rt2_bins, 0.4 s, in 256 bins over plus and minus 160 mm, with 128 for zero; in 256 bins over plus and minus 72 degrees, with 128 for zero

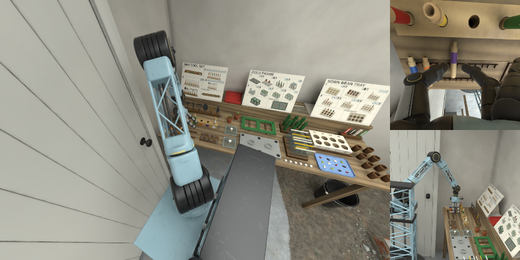R 435 -517 67, -3 -1 -100, -98 -18 3, 30, tips 0 -28 176, 30 125 157, 0 25 178, -30 123 158. Base. Head -63 49. Camera -25 134 873, 30 -59 -75, -89 -45 0

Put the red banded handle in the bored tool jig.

0 128 128 126 128 128 128 205 128 128 128 128 128 128 128 128 128 128 128 128 128 128 128 128 128
